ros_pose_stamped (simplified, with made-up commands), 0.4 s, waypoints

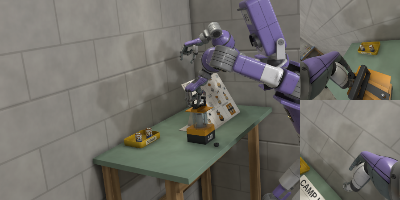R 465 -395 381, 32 -11 -94, 89 -30 34, 28, tips 16 17 124, 15 77 126, 6 44 74, -10 40 66. L 468 -79 200, 0 0 -100, -95 -31 0, 12, tips 15 -28 125, 16 -66 125, 7 -44 74, -10 -40 66. Base. Camera 588 1597 643, 5 -97 -23, -99 -3 -11
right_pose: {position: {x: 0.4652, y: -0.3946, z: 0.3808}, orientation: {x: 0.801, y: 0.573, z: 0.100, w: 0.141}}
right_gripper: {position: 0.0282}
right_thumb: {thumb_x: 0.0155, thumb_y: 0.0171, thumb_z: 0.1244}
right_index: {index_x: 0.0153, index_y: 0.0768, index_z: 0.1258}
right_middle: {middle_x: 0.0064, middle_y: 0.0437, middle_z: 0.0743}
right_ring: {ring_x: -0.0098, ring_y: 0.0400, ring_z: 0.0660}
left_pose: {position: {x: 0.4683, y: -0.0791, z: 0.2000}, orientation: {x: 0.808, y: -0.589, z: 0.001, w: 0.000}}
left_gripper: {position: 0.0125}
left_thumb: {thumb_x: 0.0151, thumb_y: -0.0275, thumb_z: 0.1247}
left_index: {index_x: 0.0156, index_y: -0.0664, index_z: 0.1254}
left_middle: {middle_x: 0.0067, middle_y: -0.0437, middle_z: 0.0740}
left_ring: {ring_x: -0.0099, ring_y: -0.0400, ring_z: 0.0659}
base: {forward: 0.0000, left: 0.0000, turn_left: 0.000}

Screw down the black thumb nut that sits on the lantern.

right_pose: {position: {x: 0.4654, y: -0.3946, z: 0.3810}, orientation: {x: 0.801, y: 0.574, z: 0.100, w: 0.141}}
right_gripper: {position: 0.0280}
right_thumb: {thumb_x: 0.0156, thumb_y: 0.0169, thumb_z: 0.1244}
right_index: {index_x: 0.0153, index_y: 0.0769, index_z: 0.1258}
right_middle: {middle_x: 0.0065, middle_y: 0.0437, middle_z: 0.0744}
right_ring: {ring_x: -0.0098, ring_y: 0.0401, ring_z: 0.0655}
left_pose: {position: {x: 0.4688, y: -0.0782, z: 0.1998}, orientation: {x: 0.620, y: -0.785, z: 0.001, w: -0.001}}
left_gripper: {position: 0.0000}
left_thumb: {thumb_x: 0.0162, thumb_y: -0.0400, thumb_z: 0.1212}
left_index: {index_x: 0.0171, index_y: -0.0563, index_z: 0.1224}
left_middle: {middle_x: 0.0067, middle_y: -0.0438, middle_z: 0.0711}
left_ring: {ring_x: -0.0099, ring_y: -0.0400, ring_z: 0.0630}
